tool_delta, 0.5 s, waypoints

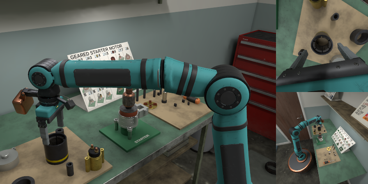R -283 528 741, 0 100 0, -17 0 -99, 100. Base. Camera 654, 2 44 90, 100 -4 0

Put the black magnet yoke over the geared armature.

R502500542499501500500 B500500500
